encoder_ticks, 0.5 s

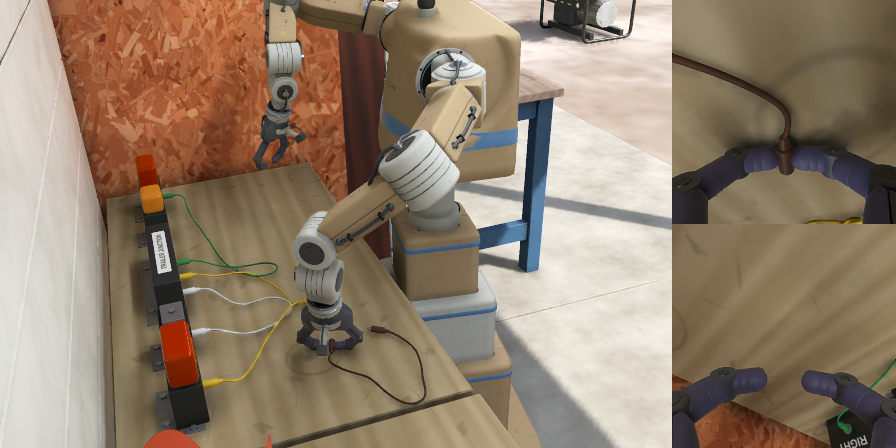R joints 109 16 -121 116 -72 -8 137, 386 -223 918, 24 -20 -95, 64 76 0, 24, tips 0 -20 130, 0 20 130. L joints 88 67 -126 93 -46 17 -75, 300 405 798, -7 -35 -93, 98 -18 0, 7, tips 0 13 128, 0 -11 129. Torso joints 522. Base. Camera 364 1446 1631, -7 -88 -48, -99 12 -6
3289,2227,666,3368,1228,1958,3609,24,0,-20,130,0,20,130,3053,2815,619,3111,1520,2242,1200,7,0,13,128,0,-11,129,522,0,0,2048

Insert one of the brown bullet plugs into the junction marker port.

3289,2228,666,3368,1228,1958,3609,24,0,-20,130,0,20,130,3086,2830,637,3153,1480,2225,1259,0,0,0,121,0,9,117,523,0,0,2048
